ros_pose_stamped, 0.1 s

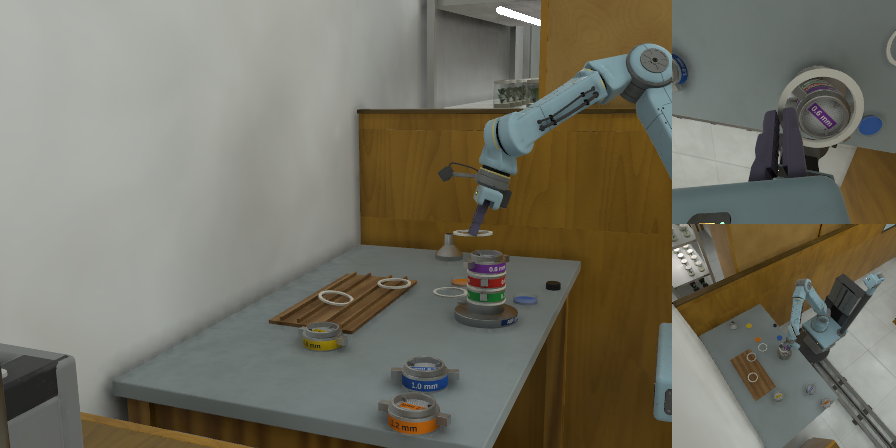R 531 86 200, 30 18 -94, 30 -95 -8, 5. Base. Camera 182 1540 505, 40 -90 -19, -91 -40 -2
pose: {position: {x: 0.5315, y: 0.0860, z: 0.1995}, orientation: {x: -0.973, y: -0.145, z: -0.165, w: 0.066}}
gripper: {position: 0.0052}
base: {forward: 0.0000, left: 0.0000, turn_left: 0.000}

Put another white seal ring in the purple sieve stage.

pose: {position: {x: 0.5098, y: 0.0705, z: 0.1796}, orientation: {x: -0.974, y: -0.140, z: -0.163, w: 0.075}}
gripper: {position: 0.0000}
base: {forward: 0.0000, left: 0.0001, turn_left: 0.000}
